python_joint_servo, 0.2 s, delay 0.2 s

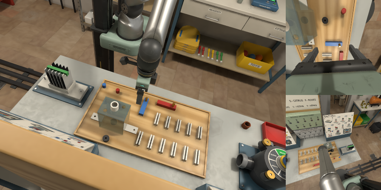R joints 29 30 -46 110 28 51 86, 235 -427 137, 0 0 -100, -9 100 0, 104. Torso joints 575. Base. Camera 296 -895 757, -7 59 -81, 95 28 13
arm.servo_j([0.505, 0.529, -0.806, 1.928, 0.484, 0.894, 1.496])
arm.gripper.move(0.104)
torso.move(0.575)
base.move(0.000, 0.000, 0.000)

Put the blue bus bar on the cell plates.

arm.servo_j([0.509, 0.632, -0.750, 1.936, 0.596, 0.806, 1.566])
